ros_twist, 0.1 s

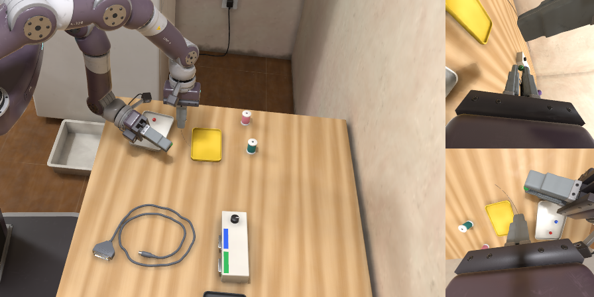R 505 21 903, 2 -12 -99, -99 12 -3, 0. L 462 -36 870, 81 -55 -21, -9 -46 88, 11. Camera 444 -1067 1974, 12 67 -73, 99 -7 9

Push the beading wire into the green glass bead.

right_twist: {linear: {x: 0.002, y: 0.063, z: 0.026}, angular: {x: -0.09, y: 0.00, z: -0.08}}
right_gripper: {position: 0.000}
left_twist: {linear: {x: 0.058, y: -0.064, z: -0.013}, angular: {x: -0.10, y: -0.49, z: 0.05}}
left_gripper: {position: 0.000}
